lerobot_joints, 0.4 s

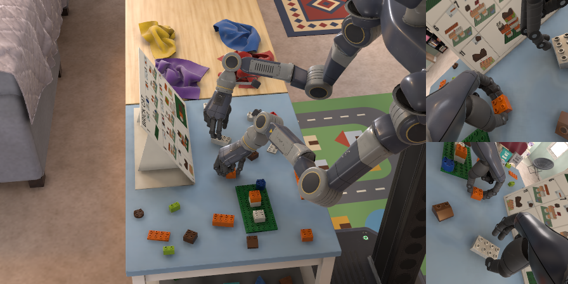R joints 47 28 -34 74 52 -85 -71, 497 -257 811, 1 0 -100, 53 85 1, 43, tips 15 18 124, 24 76 125, 7 75 125, -10 40 66, -21 39 59. L joints -6 44 -76 68 7 -71 74, 486 -91 780, 0 0 -100, -100 8 0, 29, tips 15 -23 125, 24 -67 126, 7 -68 126, -10 -40 66, -22 -39 60. Torso joints 603. Base. Camera 671 1282 2138, -7 -74 -66, -99 10 -1
{"right_j1.pos": 46.8, "right_j2.pos": 28.2, "right_j3.pos": -34.0, "right_j4.pos": 74.4, "right_j5.pos": 51.6, "right_j6.pos": -85.5, "right_j7.pos": -70.9, "right_grip.pos": 45, "right_thumb_x.pos": 14.6, "right_thumb_y.pos": 17.7, "right_thumb_z.pos": 124.0, "right_index_x.pos": 24.1, "right_index_y.pos": 75.9, "right_index_z.pos": 125.1, "right_middle_x.pos": 6.5, "right_middle_y.pos": 75.1, "right_middle_z.pos": 124.7, "right_ring_x.pos": -9.8, "right_ring_y.pos": 40.4, "right_ring_z.pos": 66.1, "right_little_x.pos": -21.0, "right_little_y.pos": 39.3, "right_little_z.pos": 59.4, "left_j1.pos": -6.0, "left_j2.pos": 43.9, "left_j3.pos": -75.6, "left_j4.pos": 68.0, "left_j5.pos": 6.7, "left_j6.pos": -71.1, "left_j7.pos": 74.0, "left_grip.pos": 30, "left_thumb_x.pos": 15.3, "left_thumb_y.pos": -23.4, "left_thumb_z.pos": 124.8, "left_index_x.pos": 23.7, "left_index_y.pos": -67.4, "left_index_z.pos": 125.6, "left_middle_x.pos": 6.5, "left_middle_y.pos": -67.6, "left_middle_z.pos": 125.7, "left_ring_x.pos": -9.8, "left_ring_y.pos": -40.5, "left_ring_z.pos": 65.6, "left_little_x.pos": -21.6, "left_little_y.pos": -38.8, "left_little_z.pos": 59.5, "t1.pos": 602.7, "forward.pos": 0.0, "left.pos": 0.0, "turn_left.pos": 0.0}

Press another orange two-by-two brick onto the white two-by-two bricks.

{"right_j1.pos": 46.8, "right_j2.pos": 28.2, "right_j3.pos": -34.0, "right_j4.pos": 74.4, "right_j5.pos": 51.6, "right_j6.pos": -85.5, "right_j7.pos": -70.9, "right_grip.pos": 45, "right_thumb_x.pos": 14.6, "right_thumb_y.pos": 17.9, "right_thumb_z.pos": 124.0, "right_index_x.pos": 24.0, "right_index_y.pos": 76.0, "right_index_z.pos": 125.1, "right_middle_x.pos": 6.5, "right_middle_y.pos": 75.2, "right_middle_z.pos": 124.7, "right_ring_x.pos": -9.8, "right_ring_y.pos": 40.4, "right_ring_z.pos": 66.3, "right_little_x.pos": -21.6, "right_little_y.pos": 39.3, "right_little_z.pos": 59.7, "left_j1.pos": -5.8, "left_j2.pos": 43.8, "left_j3.pos": -75.7, "left_j4.pos": 68.2, "left_j5.pos": 6.7, "left_j6.pos": -71.2, "left_j7.pos": 73.9, "left_grip.pos": 12, "left_thumb_x.pos": 17.7, "left_thumb_y.pos": -52.3, "left_thumb_z.pos": 115.1, "left_index_x.pos": 21.7, "left_index_y.pos": -54.3, "left_index_z.pos": 121.3, "left_middle_x.pos": 5.5, "left_middle_y.pos": -55.5, "left_middle_z.pos": 120.6, "left_ring_x.pos": -9.8, "left_ring_y.pos": -40.5, "left_ring_z.pos": 63.1, "left_little_x.pos": -20.6, "left_little_y.pos": -39.8, "left_little_z.pos": 57.5, "t1.pos": 602.7, "forward.pos": 0.0, "left.pos": 0.0, "turn_left.pos": 0.0}
